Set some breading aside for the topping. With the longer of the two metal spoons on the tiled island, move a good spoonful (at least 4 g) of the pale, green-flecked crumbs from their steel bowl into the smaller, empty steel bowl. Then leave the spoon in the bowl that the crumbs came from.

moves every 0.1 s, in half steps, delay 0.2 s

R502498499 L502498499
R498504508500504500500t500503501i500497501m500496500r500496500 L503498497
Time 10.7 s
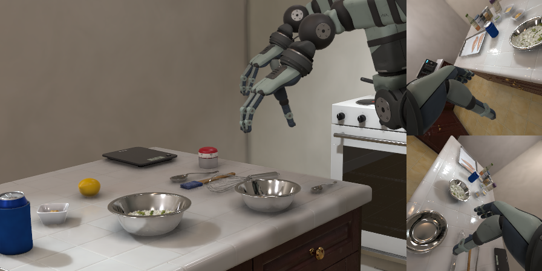C511 R534561678500600500405500469081t513490603i518589604m503590605r489590602e592493638 L527564574500600500595500531081t513510603i518411604m503411605r489410602e602504540

R488512522499512502500t500507501i500493501m500493500r500493500e465510507 L506500493
R475524539499522502500t500510501i500490501m500490500r500490500e440520513 L508500488
R465534552498530501500t500511500i500489500m500489500r500490500e430526520 L507498481
R460542563498536501500t500511500i500490500m500489500r500489500e439528531 L509498474
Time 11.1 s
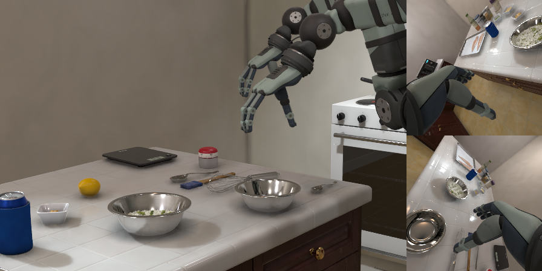C511 R533562680499600500404499473081t513492604i518586605m503586605r490586602e590494639 L527564574500600500595500531081t513510603i518411604m503411605r489410602e602503540

R458544567498538501500t500511500i500490500m500489500r500489500e451528536 L511498470
R460546568498538501500t500511500i500489500m500489500r500489500e456530538 L516498465
R461546566497538503500t500512500i500489500m500488500r500489500e457532536 L517498461
R459550565497538503500t500511500i500489500m500488500r500488500e457534536 L516498457
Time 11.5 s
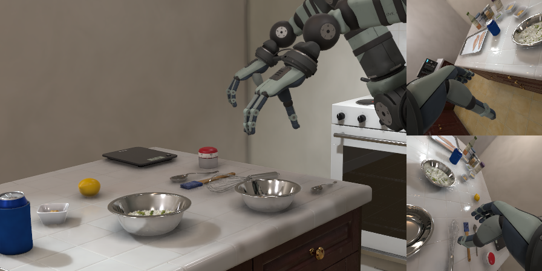C511 R523572694499600498400499500051t513507605i518571606m503571605r490571602e577499644 L528564569500600500595500531081t513510603i518411604m503411605r489410602e603502535

R457550565498540501500t500504500i500497500m500499500r500494500 L515498452
R457552565499540502500t501518496i500489498m500495499r500495500 L517500453
R460552563499538502500t500499500i500497500m500498500r500499500 L517500453
R460552562497538503500t500501500m500496500r500498500e470542539 L517498453
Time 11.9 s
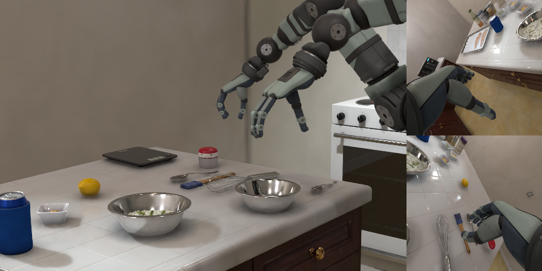C511 R513582708497600495404498528031t513518605i518561606m503562605r490560602e569506652 L531564560500600500595500531081t513510603i518411604m503411605r489410602e606501527

R460554563497538503500t501508498i500495499m500497499 L517498453
R462556562499538502500t502524492i499487496m500493498 L519498455
R463556560499538502500t500498501i500502500m500500501 L516498457
R461558560498538501500m500502501 L514498458
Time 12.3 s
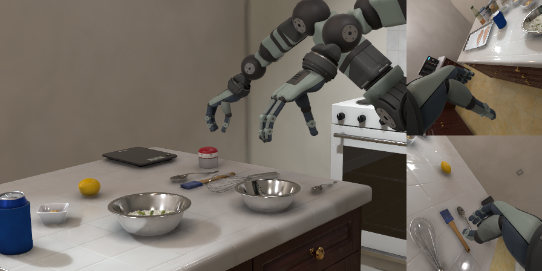C511 R504594722494600494415498553017t513526603i518554605m503557605r490558602e562515660 L534564550500600500595500531081t513510603i518411604m503411605r489410602e610500519

R463562560497538503500 L513498462
R465564559499528502500 L513500468
R466566555 L513500475
R473556544 L510498480
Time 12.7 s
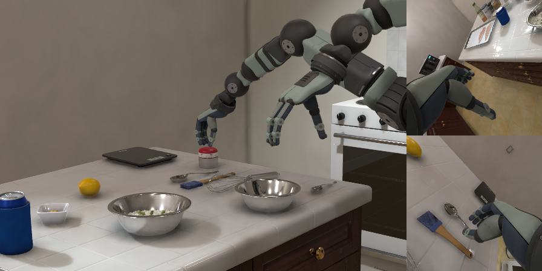C511 R495607734491599494432499574022t513522605i518557605m503558605r490558602e556528668 L537564542500600500595500531081t513510603i518411604m503411605r489410602e613500512

R483542531 L508498486
R491522516
hold
hold
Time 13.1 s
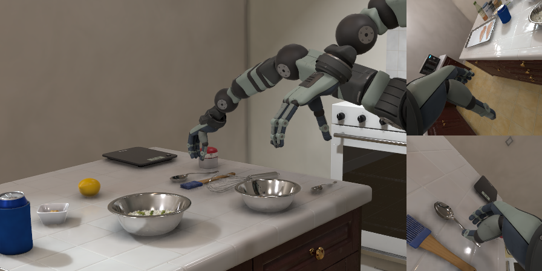C511 R489618743492599494434499575024t513521605i518558605m503558605r490558602e554543677 L538564539500600500595500531081t513510603i518411604m503411605r489410602e616501508

R501496496 L503498497
hold
hold
hold
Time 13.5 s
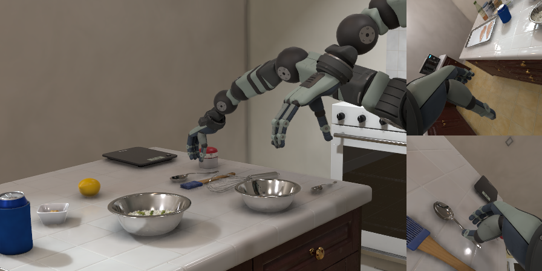C511 R489619743491599495434498575024t513521605i518558605m503558605r490558602e554546678 L538564538500600500595500531081t513510603i518411604m503411605r489410602e616501508

R505498497
R507496496 L505498497
R505494495
hold
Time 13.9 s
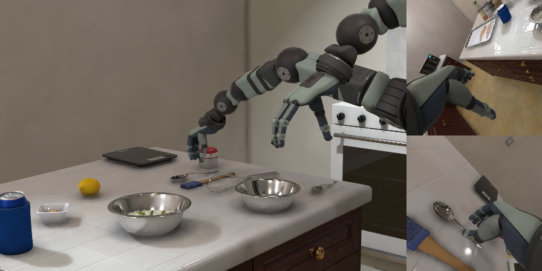C511 R489619743491599495434498575024t513521605i518558605m503558605r490558602e554546678 L538564539500600500595500531081t513510603i518411604m503411605r489410602e616501508

R504496499500502500500
R504498499 L504500499
Rt500503500i500497500m500494500r500497500
Rm500485493
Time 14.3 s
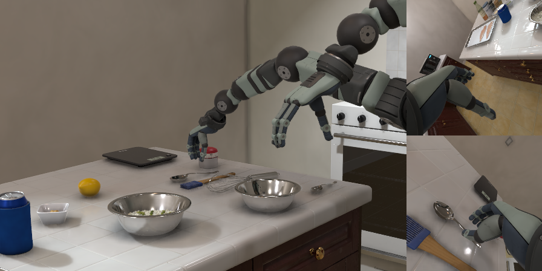C511 R489618743491599495435498576024t513521605i518558605m503558605r490558602e554545678 L538564538500600500595500531081t513510603i518411604m503411605r489410602e616501508

Rm500484493
Rm501485491
Rm501488492
hold
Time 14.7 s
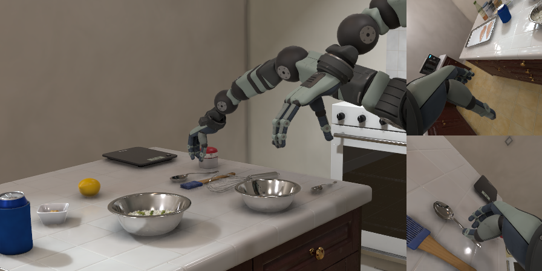C511 R489619743491599495435498576013t513524605i518555605m503543599r490555602e554545678 L538564539500600500595500531081t513510603i518411604m503411605r489410602e616501508

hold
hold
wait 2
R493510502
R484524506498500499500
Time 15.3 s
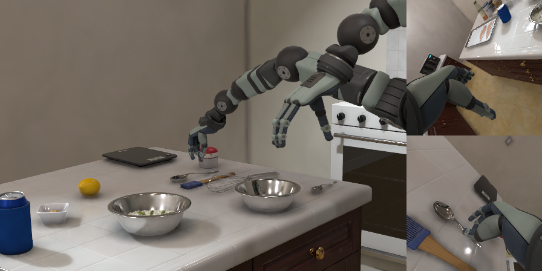C511 R489619743491599495435498576008t513524605i518555605m504534592r490555602e554545678 L538564539500600500595500531081t513510603i518411604m503411605r489410602e616501508

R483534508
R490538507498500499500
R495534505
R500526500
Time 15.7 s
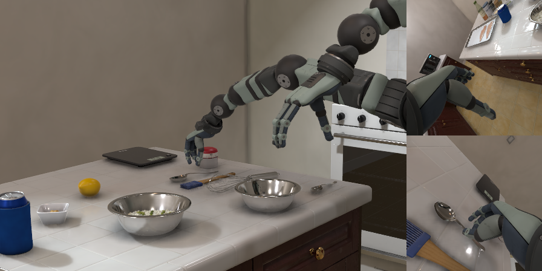C511 R486623744492599494435499576008t513524605i518555605m504534592r490555602e554552680 L538564538500600500595500531081t513510603i518411604m503411605r489410602e616501508

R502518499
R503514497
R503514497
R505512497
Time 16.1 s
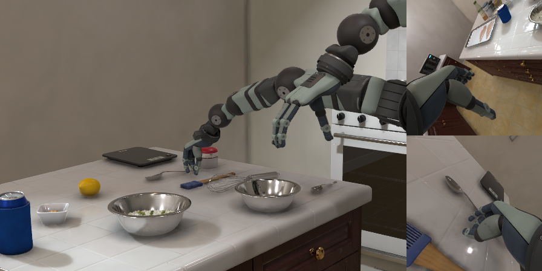C511 R485630745492599493435500576008t513524605i518555605m504534592r490555602e554559682 L538564539500600500595500531081t513510603i518411604m503411605r489410602e616501508

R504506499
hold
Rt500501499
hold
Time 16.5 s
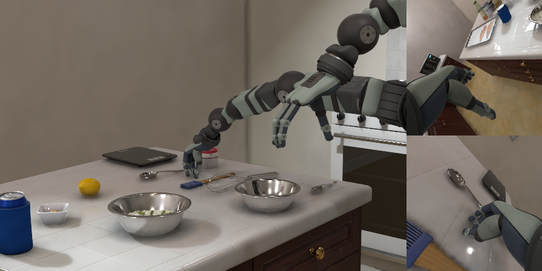C511 R485632745492599493435500576008t513524605i518555605m504534592r490555602e554561683 L538564538500600500595500531081t513510603i518411604m503411605r489410602e616501508

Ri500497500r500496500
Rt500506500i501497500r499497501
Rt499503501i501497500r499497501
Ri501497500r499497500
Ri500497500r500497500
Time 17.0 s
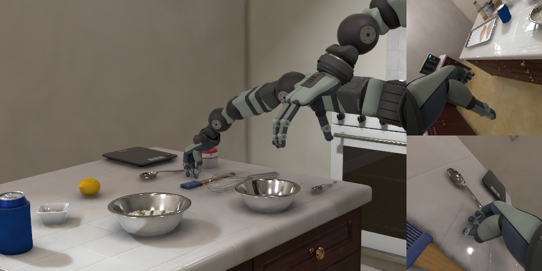C511 R485632745492599493435500576006t513525604i518553605m504534592r489552602e554562683 L538564538500600500595500531081t513510603i518411604m503411605r489410602e616501508

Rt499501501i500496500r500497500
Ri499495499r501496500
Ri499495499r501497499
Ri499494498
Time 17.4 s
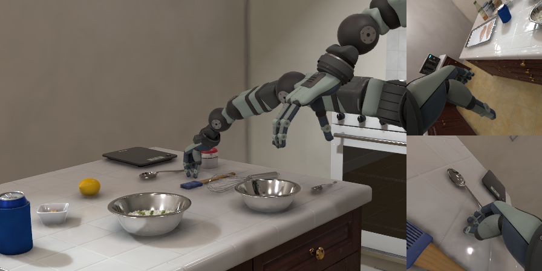C511 R485632745492599493435500576001t513527605i518550605m504534592r489549603e554562683 L538564538500600500595500531081t513510603i518411604m503411605r489410602e616501508

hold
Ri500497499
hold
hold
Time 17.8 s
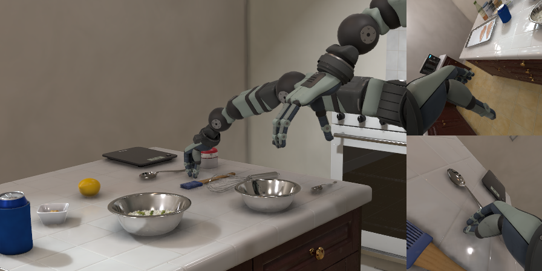C511 R485632745492599493435500576000t513528606i517543604m504534593r490546602e554562683 L538564538500600500595500531081t513510603i518411604m503411605r489410602e616501508

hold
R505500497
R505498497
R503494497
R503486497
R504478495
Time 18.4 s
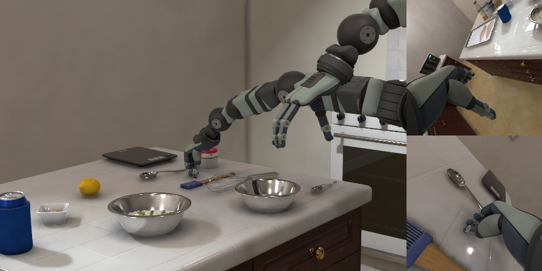C511 R485632745492599493435500576000t513528606i518542603m504534593r490546602e554561683 L538564539500600500595500531081t513510603i518411604m503411605r489410602e616501508

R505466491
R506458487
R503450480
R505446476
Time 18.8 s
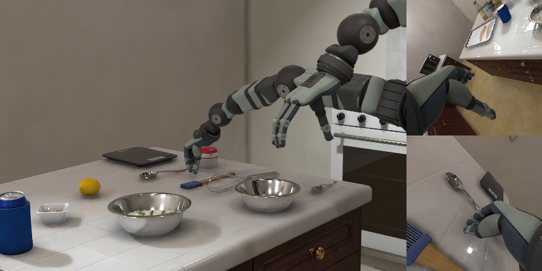C511 R485627745492599493435500576000t512528606i518542603m504534593r490546602e554557682 L538564539500600500595500531081t513510603i518411604m503411605r489410602e616501508

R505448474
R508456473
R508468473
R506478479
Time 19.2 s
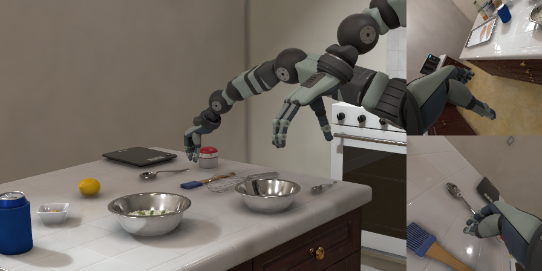C511 R486617740492599493435500576000t512528606i518542603m504534593r490546602e553546677 L538564538500600500595500531081t513510603i518411604m503411605r489410602e616501508

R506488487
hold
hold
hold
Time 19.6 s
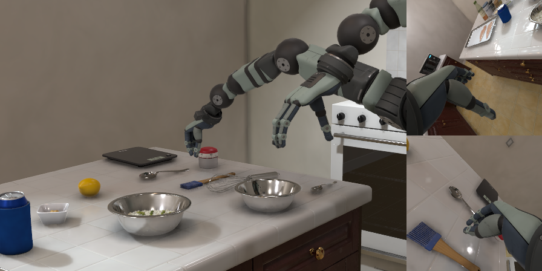C511 R487614737492599493435500576000t512528606i518542603m504534593r490546602e553540673 L538564538500600500595500531081t513510603i518411604m503411605r489410602e616501508

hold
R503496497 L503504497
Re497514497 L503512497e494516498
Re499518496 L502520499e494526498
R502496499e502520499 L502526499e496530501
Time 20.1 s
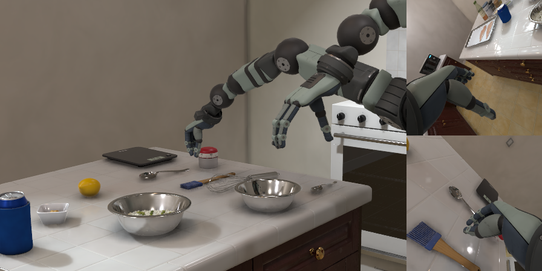C511 R487614737492599493435500576000t512528606i518542603m504534593r490546602e553540673 L538564539500600500595500531081t513510603i518411604m503411605r489410602e616501508

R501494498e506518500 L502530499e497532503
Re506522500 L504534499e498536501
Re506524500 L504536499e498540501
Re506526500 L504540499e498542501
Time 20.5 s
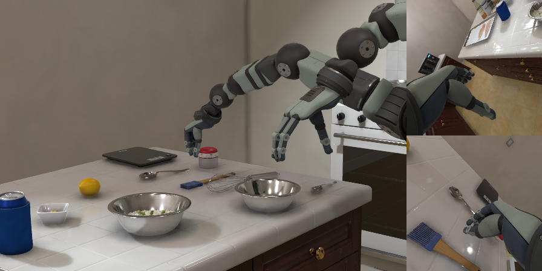C511 R486614737492599493435500576000t512528606i518542603m504534593r490546602e553543672 L538571538500600500595500531081t513510603i518411604m503411605r489410602e615506508

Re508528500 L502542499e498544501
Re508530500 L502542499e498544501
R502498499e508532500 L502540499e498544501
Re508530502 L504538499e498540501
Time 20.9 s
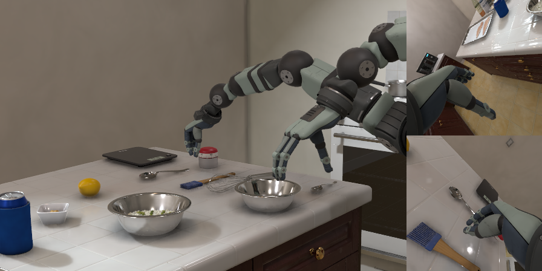C511 R486613737492599493435500576000t512528606i518542603m504534593r490546602e555547672 L538579539500600500595500531081t513510603i518411604m503411605r489410602e615515508

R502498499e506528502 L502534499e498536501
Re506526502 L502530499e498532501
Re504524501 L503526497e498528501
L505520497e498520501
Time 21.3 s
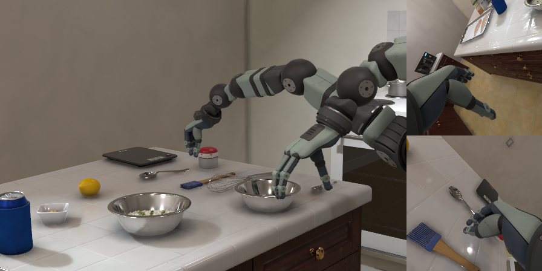C511 R487614737492599493435500576000t512528606i518542603m504534593r490546602e557552671 L538587539500600500595500531081t513510603i518411604m503411605r489410602e615524508

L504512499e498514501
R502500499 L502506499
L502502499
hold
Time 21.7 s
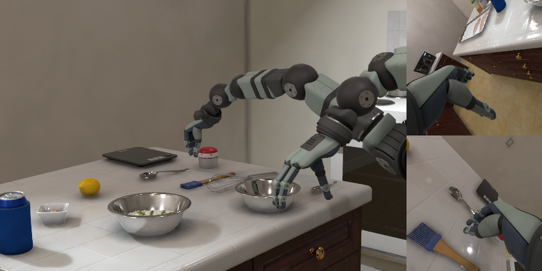C511 R486613737492599493435500576000t512528606i518542603m504534593r490546602e558556671 L538591539500600500595500531081t513510603i518411604m503411605r489410602e616528508

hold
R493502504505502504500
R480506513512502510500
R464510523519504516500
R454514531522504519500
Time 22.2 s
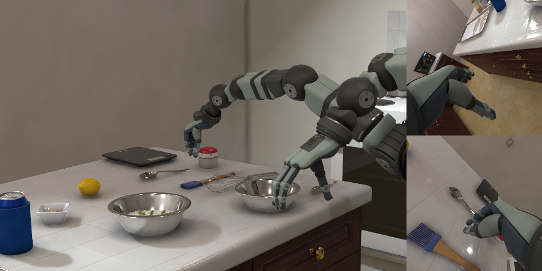C511 R486614737491599495435498576000t512528606i518542603m504534593r490546602e557557671 L538591538500600500595500531081t513510603i518411604m503411605r489410602e616528508

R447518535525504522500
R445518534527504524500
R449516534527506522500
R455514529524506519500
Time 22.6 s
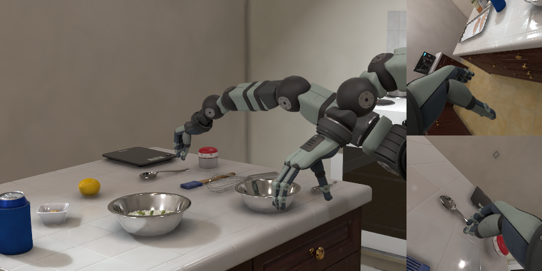C511 R475617744479597509439479576000t512528606i518542603m504534593r490546602e553565672 L538591538500600500595500531081t513510603i518411604m503411605r489410602e615528508

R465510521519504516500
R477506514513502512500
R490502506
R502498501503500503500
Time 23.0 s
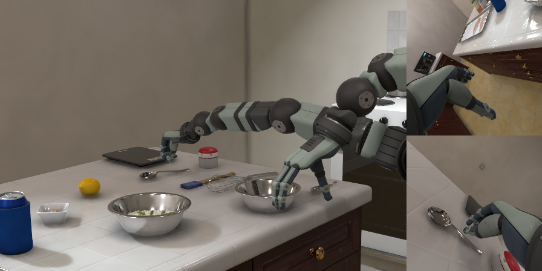C511 R466620750468591525445461574000t512528606i518542603m504534593r490546602e549579674 L538591538500600500595500531081t513510603i518411604m503411605r489410602e616528508

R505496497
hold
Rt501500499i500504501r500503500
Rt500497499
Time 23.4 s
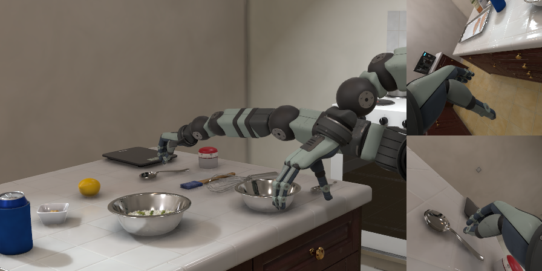C511 R463621752464589529447455572000t512528606i518542603m504534593r490546602e549582675 L538591538500600500595500531081t513510603i518411604m503411605r489410602e616528508

Rt500496499r500503500
Ri500503500r500504500
Ri500503500r500504500
Ri500504501r500504500
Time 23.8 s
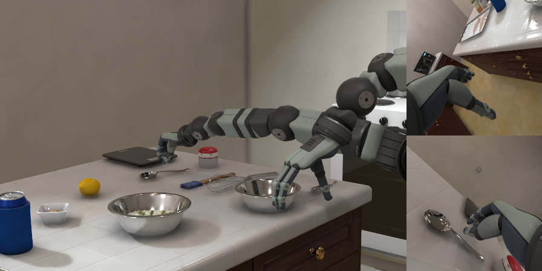C511 R463621752464589529447455572001t513526605i518545604m504534592r490549602e549582675 L538591538500600500595500531081t513510603i518411604m503411605r489410602e616528508

Ri500505501r500504500
Ri500505501
Ri500504501
Ri500503501
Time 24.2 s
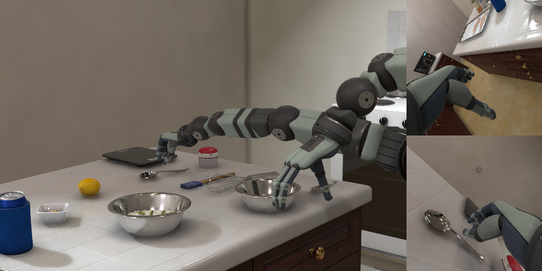C511 R463621752464589529447455572005t512524605i518549605m504534592r490553602e549582675 L538591538500600500595500531081t513510603i518411604m503411605r489410602e616528508

Ri500502500
hold
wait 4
R505496495
hold
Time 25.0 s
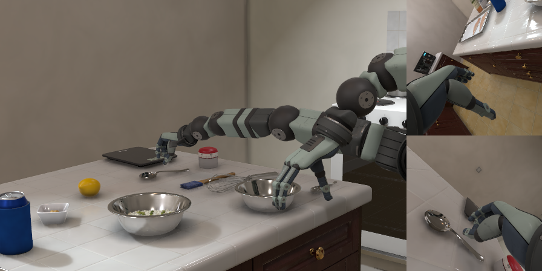C511 R463621752464589529447455572007t513524605i518554605m504534592r490555602e549582675 L538591538500600500595500531081t513510603i518411604m503411605r489410602e616528508

hold
hold
R500516500
R495532503
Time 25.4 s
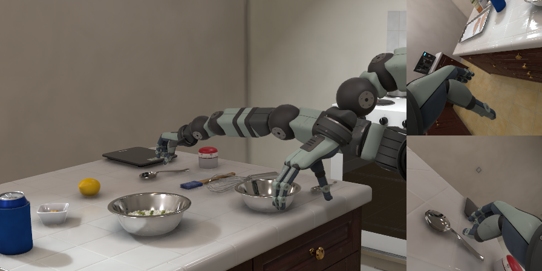C511 R463621752464589529447455572007t513524605i518554605m504534592r490555602e549581674 L538591538500600500595500531081t513510603i518411604m503411605r489410602e616528508

R497538503
R502530501
R505522497
R508514494500500500500
